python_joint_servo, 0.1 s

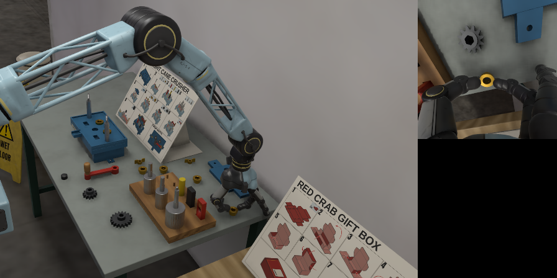R joints -1 66 -4 76 6 38 12, 850 -28 23, 0 0 -100, 95 -31 0, 23, tips 0 -25 158, 30 106 171, 0 21 160, -30 106 171. Torso joints 596. Base. Camera 86 -879 973, 51 69 -52, 83 -54 10
arm.servo_j([-0.010, 1.156, -0.074, 1.330, 0.112, 0.656, 0.211])
arm.gripper.move(0.023)
arm.move_thumb(0.000, -0.025, 0.158)
arm.move_index(0.030, 0.106, 0.171)
arm.move_middle(0.000, 0.021, 0.160)
arm.move_ring(-0.030, 0.106, 0.171)
torso.move(0.596)
base.move(0.000, 0.000, 0.000)

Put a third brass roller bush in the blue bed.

arm.servo_j([-0.017, 1.109, -0.063, 1.368, 0.092, 0.665, 0.175])
arm.gripper.move(0.008)
arm.move_thumb(0.000, -0.017, 0.154)
arm.move_index(0.030, 0.099, 0.174)
arm.move_middle(0.000, 0.009, 0.154)
arm.move_ring(-0.030, 0.101, 0.173)
